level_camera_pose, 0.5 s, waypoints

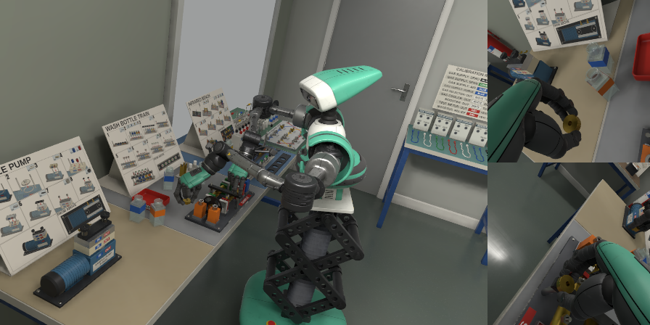R 114 788 1427, 0 100 2, -30 1 -95, 17, tips 14 32 124, 24 65 125, 6 64 124, -9 40 58, -21 40 53. L -77 746 1233, 0 100 -1, 93 0 37, 18, tips 14 -30 124, 23 -63 125, 6 -63 125, -10 -43 56, -22 -42 51. Base. Camera 882, 7 42 91, 99 -17 0
R528697607500600502470501405017t500500500i500500500m500500500r500500500l500500500 L481686558500600499593500537018t500500500i500500500m500500500r500500500l500500500 B500500500

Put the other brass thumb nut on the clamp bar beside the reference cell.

R529697606500600501403501478002t504520493i498490497m500491497r499502498l500501499 L481686558500600499593500537003t503477492i499514495m500510496
